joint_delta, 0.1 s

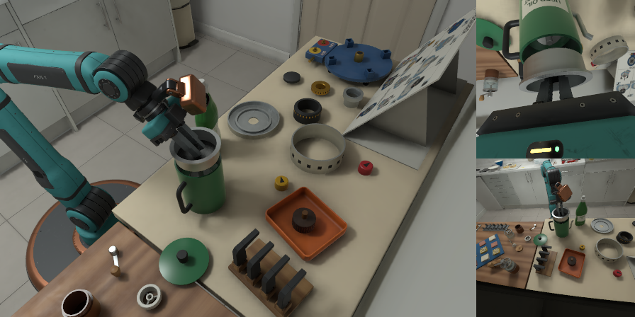R joints 2 -21 106 0 54 0, 577 -21 194, 65 -2 -76, 4 100 0, 13. Base. Camera 863 -502 765, -24 62 -74, 95 31 -5

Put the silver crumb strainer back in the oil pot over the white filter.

R498496516495488508496
